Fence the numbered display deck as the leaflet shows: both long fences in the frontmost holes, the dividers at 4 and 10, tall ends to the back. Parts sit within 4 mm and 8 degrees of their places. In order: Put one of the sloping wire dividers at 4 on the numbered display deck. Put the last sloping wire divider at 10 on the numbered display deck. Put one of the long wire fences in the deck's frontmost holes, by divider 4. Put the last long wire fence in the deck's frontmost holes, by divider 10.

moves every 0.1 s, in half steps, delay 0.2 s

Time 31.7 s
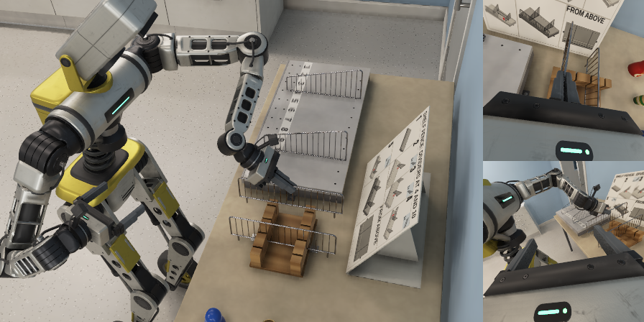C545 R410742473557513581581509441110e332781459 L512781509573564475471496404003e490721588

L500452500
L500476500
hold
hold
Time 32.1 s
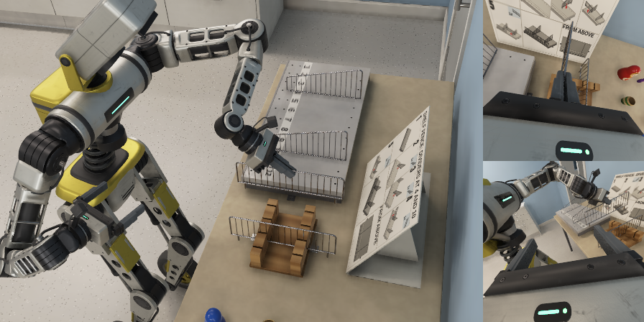C545 R410742473557513581581509441110e332781460 L512770509573564475471496404003e490715590

hold
L501482512
L502464528500498500500
L503454560500492500500
L505456590502484500500
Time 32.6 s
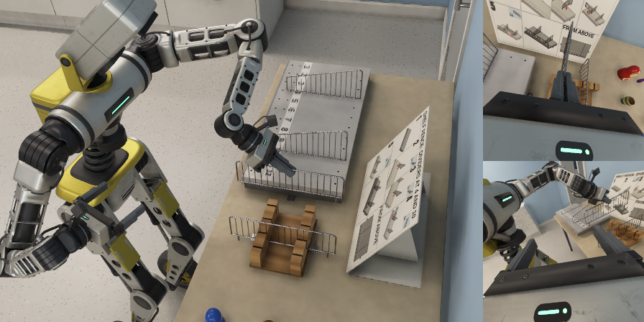C545 R410742473557513581581509441110e332781460 L513768511573564476471496404003e490713593

L506464608502474500500
L506472616500468500500
L507478618500464500500e478492571
L507480620502462500500e476494567
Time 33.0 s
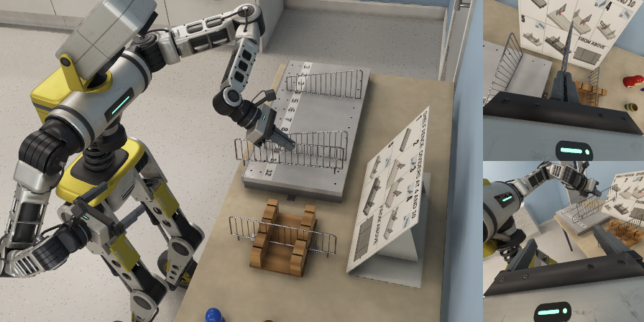C545 R410742473557513581581508441110e332781460 L514759531575564486485497401003e487710610

L507482620502460500500e472498566
L507484620502460500500
L505490620502462500500
L503490620502462500500
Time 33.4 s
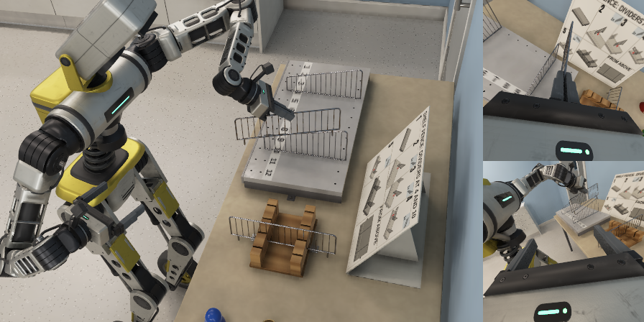C545 R410742473557513581581509441110e333782459 L515754560576564511516497401003e480710625

L503492622502460500500
L501494620502460500500
L501498620502462500500
L501500618500462500500
